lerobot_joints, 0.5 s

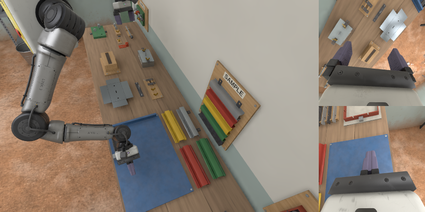R joints -52 17 35 107 -20 -71 -78, -12 -655 124, -26 -79 -56, -95 31 0, 0. L joints 73 32 -76 112 -94 78 -3, 454 31 386, -5 -39 -92, -98 -15 12, 94. Torso joints 590. Base. Camera -135 -913 920, 45 45 -77, 75 -66 5
{"right_j1.pos": -51.8, "right_j2.pos": 17.2, "right_j3.pos": 35.2, "right_j4.pos": 107.2, "right_j5.pos": -19.5, "right_j6.pos": -71.2, "right_j7.pos": -78.4, "right_grip.pos": 0, "left_j1.pos": 72.7, "left_j2.pos": 31.7, "left_j3.pos": -76.4, "left_j4.pos": 111.5, "left_j5.pos": -94.2, "left_j6.pos": 77.7, "left_j7.pos": -3.4, "left_grip.pos": 100, "t1.pos": 589.7, "forward.pos": 0.0, "left.pos": 0.0, "turn_left.pos": 0.0}

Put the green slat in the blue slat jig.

{"right_j1.pos": -50.8, "right_j2.pos": 16.5, "right_j3.pos": 33.7, "right_j4.pos": 103.6, "right_j5.pos": -21.6, "right_j6.pos": -68.3, "right_j7.pos": -76.5, "right_grip.pos": 0, "left_j1.pos": 72.7, "left_j2.pos": 31.7, "left_j3.pos": -76.4, "left_j4.pos": 111.6, "left_j5.pos": -94.2, "left_j6.pos": 77.7, "left_j7.pos": -3.4, "left_grip.pos": 100, "t1.pos": 589.7, "forward.pos": 0.0, "left.pos": 0.0, "turn_left.pos": 0.0}
